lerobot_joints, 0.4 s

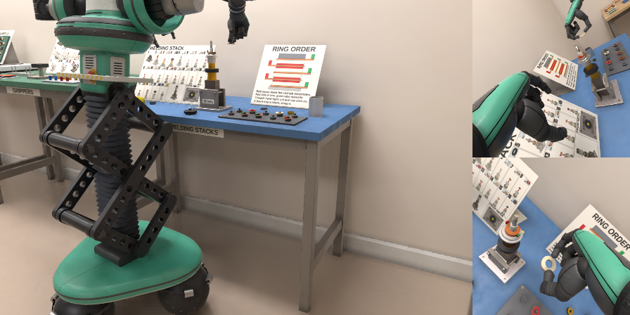R joints 118 69 -102 123 88 -56 33, 469 -159 1024, -6 12 -99, 90 43 0, 14, tips 18 26 107, 18 65 108, 6 45 65, -10 42 58, -22 42 52. L joints -6 92 14 119 137 -41 -52, 455 216 1040, 21 -37 -91, -46 78 -42, 47, tips 15 -4 125, 15 -90 125, 7 -43 74, -10 -40 66, -22 -39 60. Torso joints 241. Base. Camera -790 -1147 1049, 76 58 -30, 61 -79 -1
{"right_j1.pos": 118.0, "right_j2.pos": 69.4, "right_j3.pos": -102.3, "right_j4.pos": 122.7, "right_j5.pos": 87.6, "right_j6.pos": -56.2, "right_j7.pos": 33.1, "right_grip.pos": 14, "right_thumb_x.pos": 17.5, "right_thumb_y.pos": 26.4, "right_thumb_z.pos": 107.1, "right_index_x.pos": 17.6, "right_index_y.pos": 65.4, "right_index_z.pos": 108.3, "right_middle_x.pos": 6.3, "right_middle_y.pos": 44.7, "right_middle_z.pos": 64.6, "right_ring_x.pos": -9.8, "right_ring_y.pos": 41.6, "right_ring_z.pos": 57.8, "right_little_x.pos": -21.9, "right_little_y.pos": 41.6, "right_little_z.pos": 52.3, "left_j1.pos": -5.7, "left_j2.pos": 92.4, "left_j3.pos": 14.3, "left_j4.pos": 118.7, "left_j5.pos": 136.9, "left_j6.pos": -40.7, "left_j7.pos": -51.6, "left_grip.pos": 49, "left_thumb_x.pos": 15.0, "left_thumb_y.pos": -3.9, "left_thumb_z.pos": 124.5, "left_index_x.pos": 14.9, "left_index_y.pos": -89.6, "left_index_z.pos": 125.1, "left_middle_x.pos": 6.5, "left_middle_y.pos": -43.1, "left_middle_z.pos": 73.8, "left_ring_x.pos": -10.1, "left_ring_y.pos": -40.3, "left_ring_z.pos": 65.9, "left_little_x.pos": -21.7, "left_little_y.pos": -39.1, "left_little_z.pos": 59.7, "t1.pos": 240.5, "forward.pos": 0.0, "left.pos": 0.0, "turn_left.pos": 0.0}

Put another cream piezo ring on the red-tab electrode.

{"right_j1.pos": 121.0, "right_j2.pos": 50.8, "right_j3.pos": -99.6, "right_j4.pos": 119.7, "right_j5.pos": 82.7, "right_j6.pos": -60.8, "right_j7.pos": 55.7, "right_grip.pos": 0, "right_thumb_x.pos": 17.4, "right_thumb_y.pos": 29.4, "right_thumb_z.pos": 105.6, "right_index_x.pos": 18.5, "right_index_y.pos": 61.0, "right_index_z.pos": 106.4, "right_middle_x.pos": 6.3, "right_middle_y.pos": 44.8, "right_middle_z.pos": 64.6, "right_ring_x.pos": -9.9, "right_ring_y.pos": 41.0, "right_ring_z.pos": 58.4, "right_little_x.pos": -21.3, "right_little_y.pos": 40.8, "right_little_z.pos": 52.9, "left_j1.pos": -5.8, "left_j2.pos": 92.5, "left_j3.pos": 14.3, "left_j4.pos": 118.8, "left_j5.pos": 136.9, "left_j6.pos": -40.5, "left_j7.pos": -51.6, "left_grip.pos": 50, "left_thumb_x.pos": 15.1, "left_thumb_y.pos": -3.6, "left_thumb_z.pos": 124.5, "left_index_x.pos": 14.9, "left_index_y.pos": -89.8, "left_index_z.pos": 125.1, "left_middle_x.pos": 6.5, "left_middle_y.pos": -43.1, "left_middle_z.pos": 73.7, "left_ring_x.pos": -10.1, "left_ring_y.pos": -40.4, "left_ring_z.pos": 66.0, "left_little_x.pos": -21.0, "left_little_y.pos": -39.0, "left_little_z.pos": 59.2, "t1.pos": 240.8, "forward.pos": 0.0, "left.pos": 0.1, "turn_left.pos": 0.0}
